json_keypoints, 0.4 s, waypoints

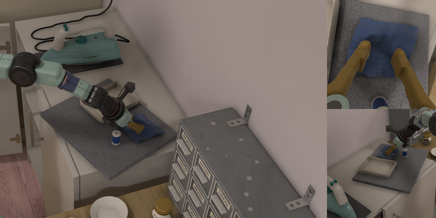R 550 -193 46, 62 9 -78, 15 -99 0, 36. Camera -65 -1219 1233, 42 60 -68, 87 -49 11
{"arm": {"points": [475.6, -204.3, 139.4, 546.2, -165.6, 46.1, 554.4, -221.1, 46.1]}}

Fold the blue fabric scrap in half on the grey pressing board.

{"arm": {"points": [481.7, -202.7, 134.1, 556.1, -166.1, 43.0, 562.1, -221.9, 42.8]}}
